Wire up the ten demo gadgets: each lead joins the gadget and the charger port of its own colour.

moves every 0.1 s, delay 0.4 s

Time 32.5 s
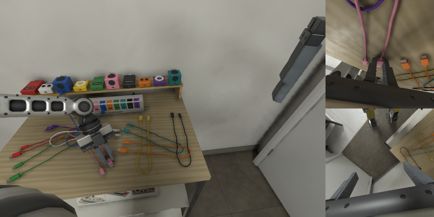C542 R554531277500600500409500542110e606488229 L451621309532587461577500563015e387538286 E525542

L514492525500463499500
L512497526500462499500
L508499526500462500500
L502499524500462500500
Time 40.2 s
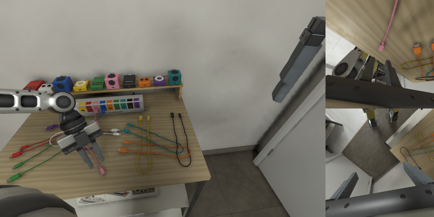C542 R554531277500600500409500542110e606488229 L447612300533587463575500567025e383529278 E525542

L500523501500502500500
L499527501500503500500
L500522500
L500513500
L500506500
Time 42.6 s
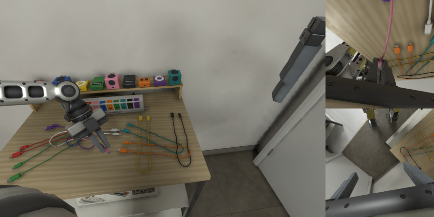C542 R554531277500600500409500542110e606488229 L454606317543587475551500586011e385532282 E525542

L509491546501462500500
L504492540500462500500
L499494535500462500500e504500507
L494495530500462500500
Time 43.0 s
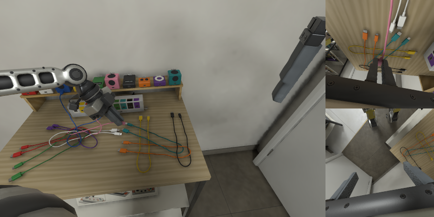C542 R554531277500600500409500542110e606488229 L462600341550587500498501600011e388537288 E525542

L488495525500462500500
L483497520500462500500
L478498517500462500500
L475499514500462500500
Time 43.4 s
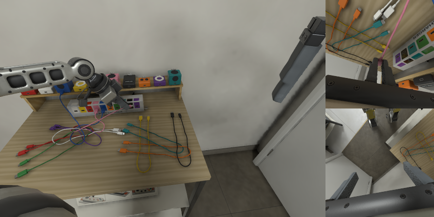C542 R554531277500600500409500542110e606488229 L463597357541587527445500584011e391538292 E525542

L473499514500462500500
L474500516500464500500
L477502520499470500500
L481503522499478500500
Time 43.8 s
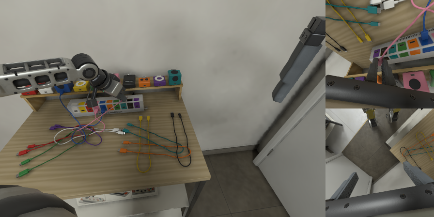C542 R554531277500600500409500542110e606488229 L455596366520587545409500541011e391539293 E525542

L487502521500488500500
L494502517
L498501510
hold
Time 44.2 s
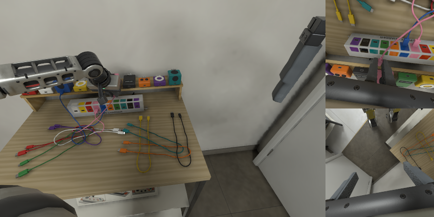C542 R554531277500600500409500542110e606488229 L445596374497587549400500494011e395542297 E525542

hold
hold
hold
hold
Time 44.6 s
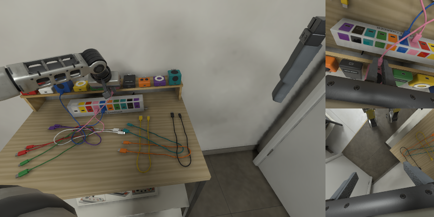C542 R554531277500600500409500542110e606488229 L442597379494587548401500488011e398543299 E525542

L497500505
L495500509
L497500509
L499500508
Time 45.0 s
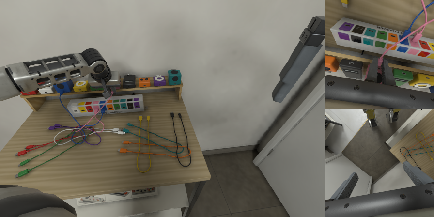C542 R554531277500600500409500542110e606488229 L442597379494587549401500488011e397543299 E525542

L500500507
L500500507
L499500510
L498500512
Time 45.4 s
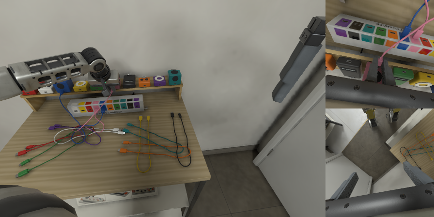C542 R554531277500600500409500542110e606488229 L440597383494587548401500488011e399543300 E525542

L498500513502499500500
L498500513
hold
hold
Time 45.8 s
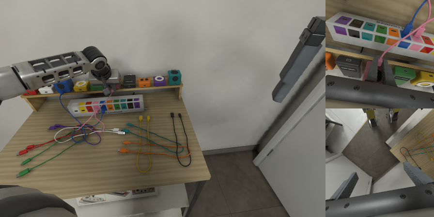C542 R554531277500600500409500542110e606488229 L440597385494588547401500488011e400544302 E525542

L498501511
hold
hold
L499500506
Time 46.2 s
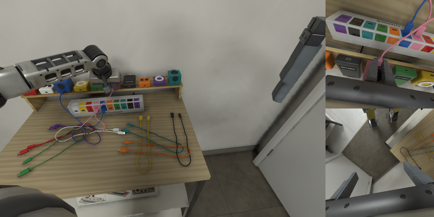C542 R554531277500600500409500542110e606488230 L440597386494589546401499487011e401544303 E525542

L500500501
L501499499
L501499499
L501499499
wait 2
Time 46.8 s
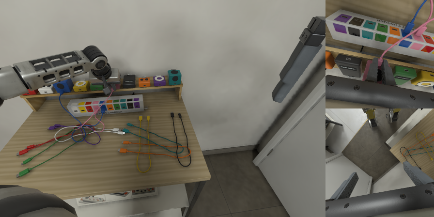C542 R554531277500600500409500542110e606488229 L440597384493587548401500487011e400544301 E525542

L501499500500500500518
hold
L500498500
L500496498
L500490494
L501484487
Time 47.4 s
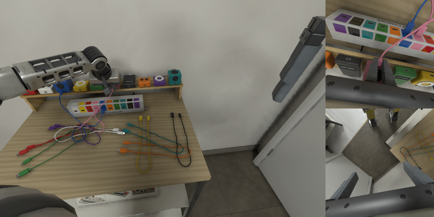C542 R554531277500600500409500542110e606488229 L441597385493587548401500487029e400544301 E525542

L504480476
L508481468
L520491470500501500500
L533503477e505500506
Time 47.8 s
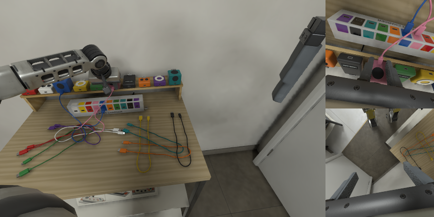C542 R554531277500600500409500542110e606488229 L441593383493587549401500487029e398542300 E525542

L542511484500500500500e516506516
L544512489e523513520
L544515490500500500500e526516520
L541517491
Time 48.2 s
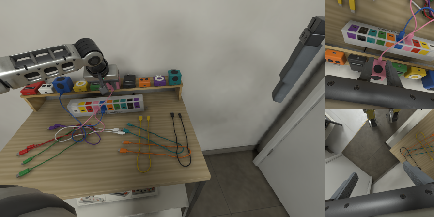C542 R554531277500600500409500542110e606488229 L447588371494587549401500488029e396540298 E525542

L531523494
L520527496
L509524498
L503516499
